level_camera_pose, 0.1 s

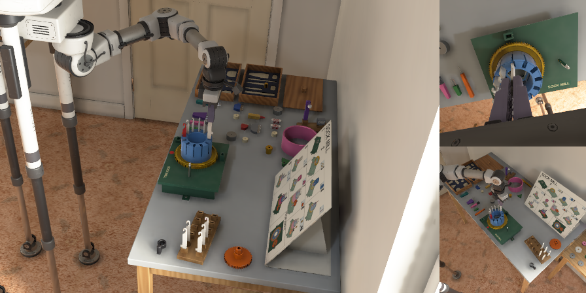R 27 1055 1588, -1 100 0, -15 0 -99, 4. Base. Camera 1272, 3 59 80, 100 -5 0
R507764647499600500485500401004 B500500500

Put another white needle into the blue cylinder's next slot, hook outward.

R507765647499600500485500401000
